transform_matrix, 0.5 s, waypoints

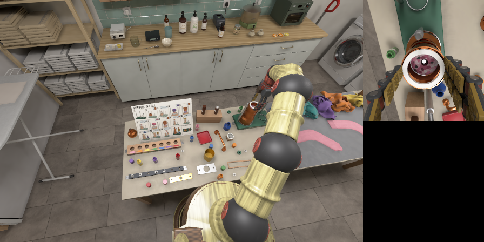R 716 -364 1041, 0 0 -100, -100 -3 0, 70. Base. Camera 51 184 1895, 53 -2 -85, -3 -100 0
matrix: 0.031 -1.000 -0.004 0.716 -1.000 -0.031 0.002 -0.364 -0.002 0.004 -1.000 1.041; gripper: 0.070
base: 0.000 0.000 0.000

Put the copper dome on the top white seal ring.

matrix: 0.031 -1.000 -0.005 0.716 -1.000 -0.031 0.001 -0.364 -0.002 0.005 -1.000 1.041; gripper: 0.083
